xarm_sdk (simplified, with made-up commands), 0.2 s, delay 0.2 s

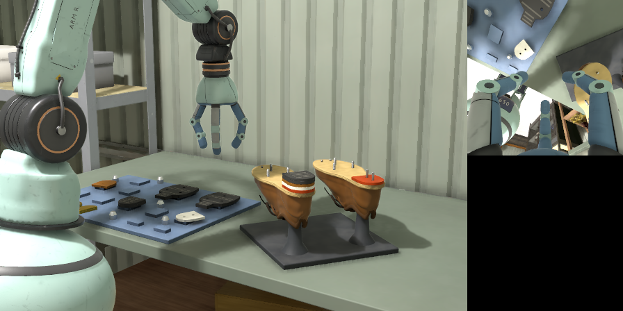R 373 -71 979, 1 -1 -100, 5 -100 1, 63, tips 0 -40 147, 34 20 146, -34 20 147. Base. Camera -780 -982 1295, 78 59 -23, 60 -80 -1
arm.set_servo_cartesian([372.8, -70.7, 979.4, 179.3, -0.3, 3.0])
arm.set_gripper_position(378)
arm.move_thumb(0.0, -39.8, 146.9)
arm.move_index(34.0, 20.2, 146.2)
arm.move_middle(-33.9, 19.9, 146.6)
base.move(0.0, 0.0, 0.0)

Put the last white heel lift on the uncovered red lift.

arm.set_servo_cartesian([359.4, -16.4, 935.1, 180.0, -0.2, 6.7])
arm.set_gripper_position(376)
arm.move_index(33.8, 20.3, 146.1)
arm.move_middle(-33.6, 19.4, 146.6)
